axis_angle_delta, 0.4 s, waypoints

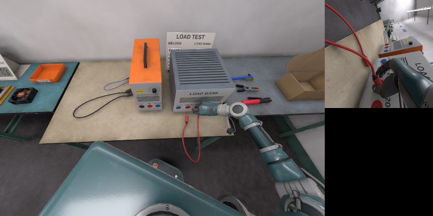R 503 -46 67, 43 35 -84, -44 88 14, 28, tips 15 25 124, 22 68 126, 6 68 125, -10 42 58, -22 41 52. Base. Head 24 60. Camera 114 23 670, 45 21 -87, 41 -91 0

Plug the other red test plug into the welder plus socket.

position: -0.3 -0.1 1.1; gripper: 3.1; thumb: 0.0 -0.2 0.0; index: 0.1 0.1 0.0; middle: 0.0 0.2 0.0; ring: 0.0 -0.1 0.7; little: 0.1 -0.2 0.5
base: 0.0 0.0 0.0
